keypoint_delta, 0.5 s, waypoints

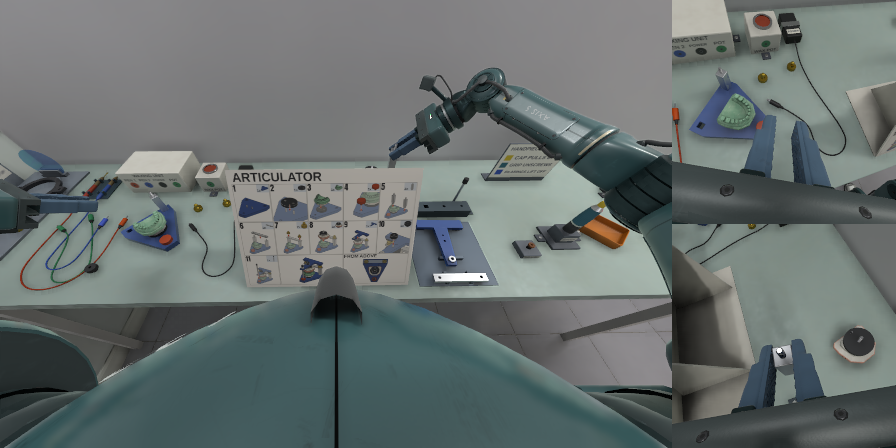R 148 333 491, -70 71 10, 14 0 99, 17. L -474 309 288, 29 71 64, 91 0 -42, 17. Base. Head 0 52. Camera 541, 0 79 61, 100 0 0

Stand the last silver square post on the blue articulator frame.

R500500500500499509498499491 L500500500 B500524500
